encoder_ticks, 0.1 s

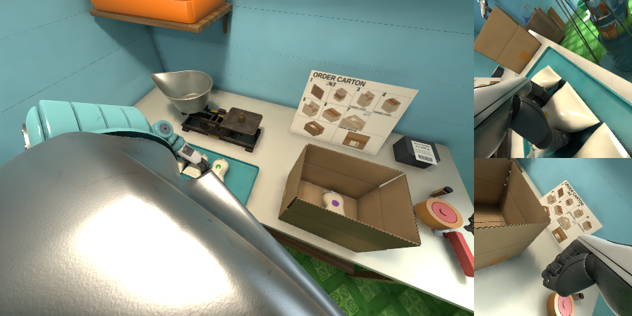R joints 57 44 -42 82 79 -72 -29, 556 -264 239, 0 0 -100, 63 78 0, 0, tips 13 39 123, 22 48 125, 4 50 125. L joints -29 23 41 100 75 -85 -100, 199 447 24, 11 5 -99, -45 89 0, 43, tips 15 -17 124, 21 -73 125, 4 -76 125. Torso joints 396. Base. Head 49 56. Camera 88 53 641, 37 42 -83, 75 -66 0
2702,2554,1566,2978,2945,1232,1721,0,13,39,123,22,48,125,4,50,125,1719,2314,2511,3185,2903,1086,907,43,15,-17,124,21,-73,125,4,-76,125,396,0,0,2048,2602,2686

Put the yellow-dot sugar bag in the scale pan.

2700,2554,1566,2977,2946,1233,1719,0,14,41,122,22,50,125,4,49,125,1700,2323,2555,3264,2925,1041,975,26,16,-33,121,20,-63,123,4,-69,124,397,0,0,2048,2602,2686
